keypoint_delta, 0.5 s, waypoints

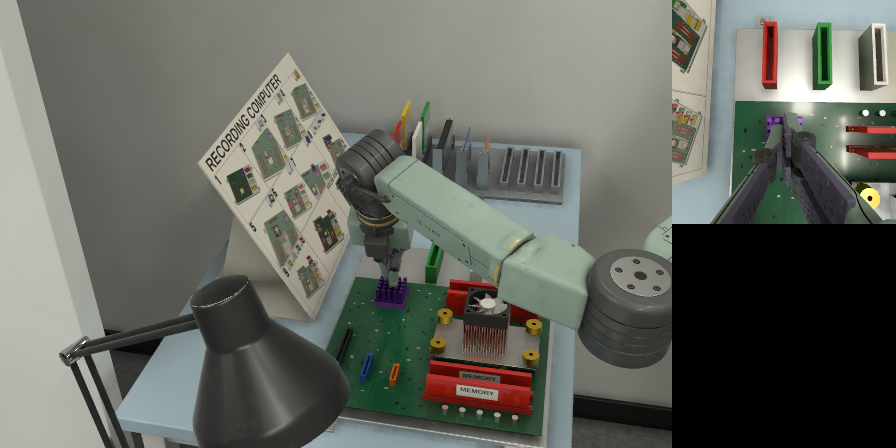R 42 732 1012, 10 93 36, 97 -1 -25, 0. Base. Camera 809, -3 54 84, 100 5 0

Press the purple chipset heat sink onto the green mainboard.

R500498500452500512549499487 B500500500
